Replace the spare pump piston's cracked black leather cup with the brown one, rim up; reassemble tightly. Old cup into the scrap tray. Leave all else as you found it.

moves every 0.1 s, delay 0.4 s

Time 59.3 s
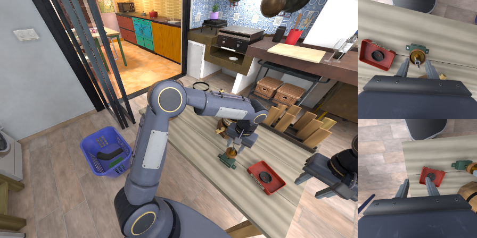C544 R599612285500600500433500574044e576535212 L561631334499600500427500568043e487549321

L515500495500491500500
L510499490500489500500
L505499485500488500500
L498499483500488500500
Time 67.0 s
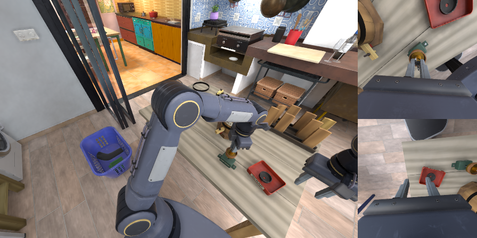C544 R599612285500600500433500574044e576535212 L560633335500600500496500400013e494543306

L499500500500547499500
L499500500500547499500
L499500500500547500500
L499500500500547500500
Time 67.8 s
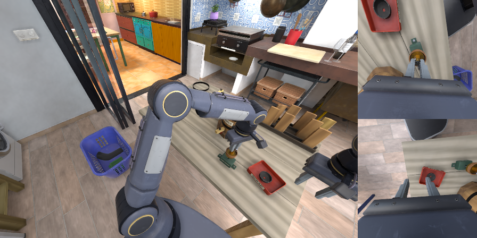C544 R599612285500600500433500574044e576535212 L560633335500600500401500488013e489547317

L499500500500520500500
L499500500500519500500e497504508
L499500500500519500500
L499499500500495500500
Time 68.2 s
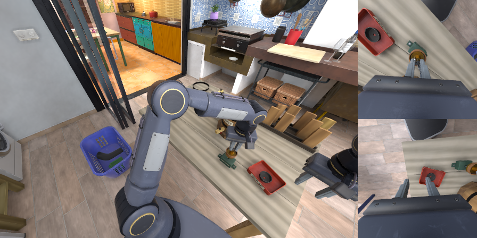C544 R599612285500600500433500574044e576535212 L560633335500600500404500528013e488548319

hold
hold
hold
hold
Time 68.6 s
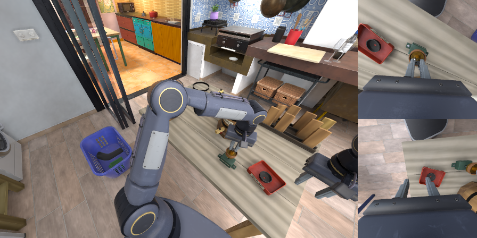C544 R599612285500600500433500574044e576535212 L560633335500600500413500549013e487549321

L499499499500499500538
hold
hold
hold
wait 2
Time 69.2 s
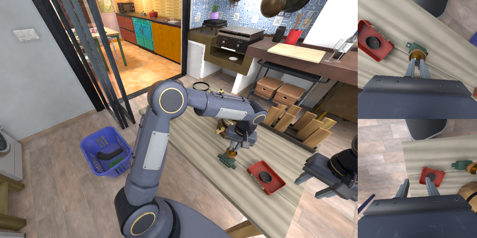C544 R599612285500600500433500574044e576535212 L560633335500600500409500541013e488549320

hold
hold
L499497500
L499492500
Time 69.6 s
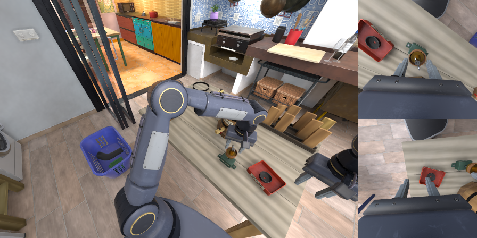C544 R599612285500600500433500574044e576535212 L560633335500600500408500540051e488548320

L498483499
L497472500
L491466503
L478467509
L468472513
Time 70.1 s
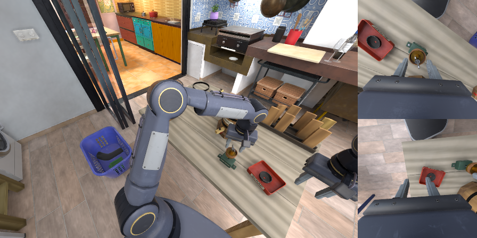C544 R599612285500600500433500574044e576535212 L560630335500600499408500540051e487548320

L466480514
L471486512
L480491508
L488494504
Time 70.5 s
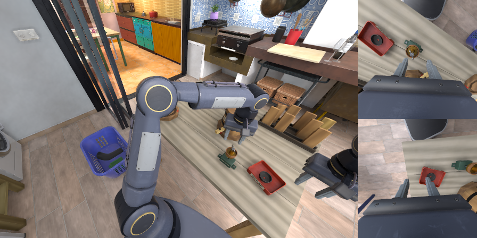C544 R599612285500600500433500574044e575535212 L554617338500600500408500540051e481545317

hold
hold
hold
hold
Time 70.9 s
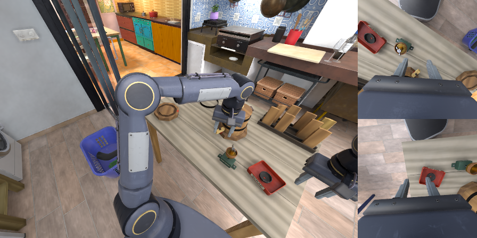C544 R599612285500600500433500574044e576535212 L543611342500600499408500540051e471541315

hold
hold
hold
hold
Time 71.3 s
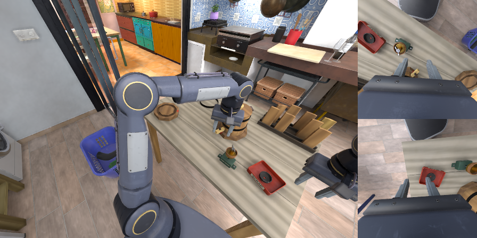C544 R599612285500600500433500574044e576535212 L543611342500600499408500540051e471541315

hold
hold
hold
hold
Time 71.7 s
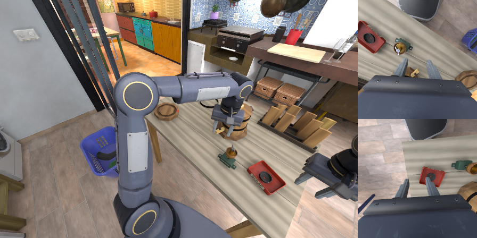C544 R599612285500600500433500574044e576535212 L543611342500600499408500540051e471541315

done
